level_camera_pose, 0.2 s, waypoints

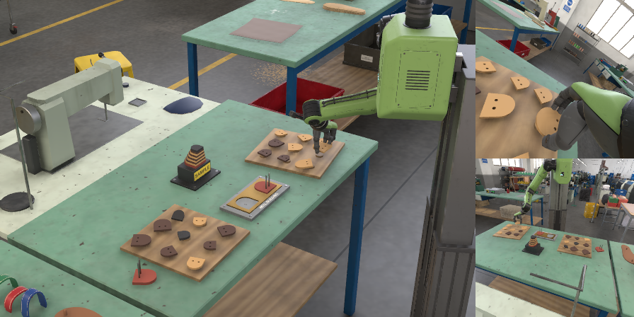R 295 1222 2237, 1 100 8, 59 -8 80, 51, tips 15 13 124, 24 78 126, 6 78 125, -10 41 58. Base. Camera 1283, 0 49 87, 100 1 0
R574805809501600508559492580051t500500500i500500500m500500500r500500500 B500500500

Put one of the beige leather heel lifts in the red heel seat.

R574805809501600508559493580036t503532493i499483497m499482495r500501498 B496500508
